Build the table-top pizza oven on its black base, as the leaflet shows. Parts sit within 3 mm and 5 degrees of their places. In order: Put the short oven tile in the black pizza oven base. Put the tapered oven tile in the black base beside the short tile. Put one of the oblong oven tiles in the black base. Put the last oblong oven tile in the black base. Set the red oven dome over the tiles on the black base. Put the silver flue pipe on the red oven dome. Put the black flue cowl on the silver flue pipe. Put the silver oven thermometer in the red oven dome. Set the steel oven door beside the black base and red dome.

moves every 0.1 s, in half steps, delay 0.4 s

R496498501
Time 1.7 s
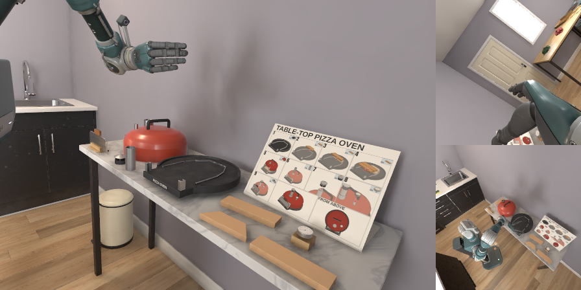C516 R480491425599491508508499400096t515488623i521606624m504606625r487607622l472604602e414452384

hold
Ri501500500r500489501l500498501
Ri502500500m501500500r500458494l502476507
Ri502500500m502500500r502437467l506446496
Rm502500500r503449447l507439468
Rr502476456l505461455
Rr501496479l501489465
Rl500501483
Ri501498501r500501495
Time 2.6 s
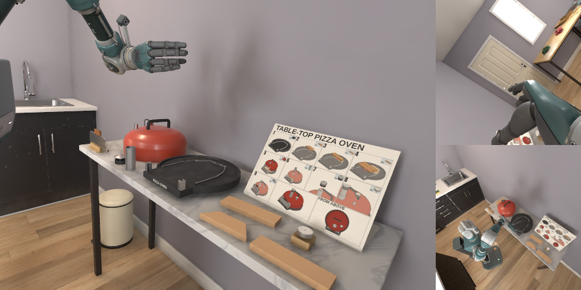C516 R480491425599491508508499400096t515488623i523605624m505606625r488551603l476563606e414452384

R497506503501498504500t500506501i500491501m500494500r500501496l501500497
R500516506501496513500t500511501i500486501m500488500
R500530508503494523500t500511501i500488500m500488500
R501540513507490530500t500512500i500496500m500488500
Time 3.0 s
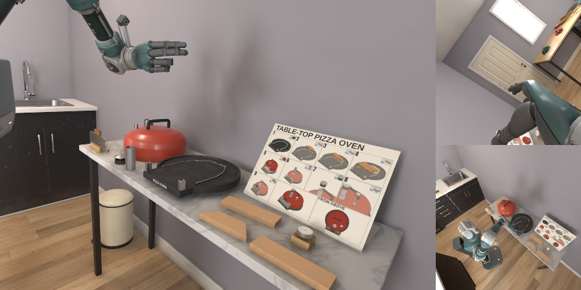C516 R480491425599491508508499400096t515488623i523606624m506606625r490539570l478539562e414452384

R499548516510488538500t500506500i500496500m500495500
R496556518514486545500t500505500m500496500
R493560521516484549500t500509501i500494500m500496500r500500499l500500499e558532450
R493560521517484551500t500501500i500499500m500498500e564540448
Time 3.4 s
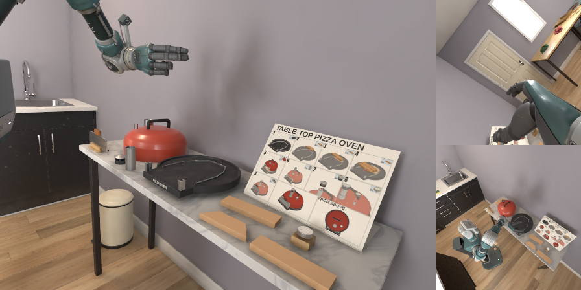C516 R480496426599503511511502401079t515499624i523591625m506594625r490540566l479539560e418453381

R490558521518484549500
R482554524523484548500
R475550525523486548500l500500501
R475550525523486548500r500500501
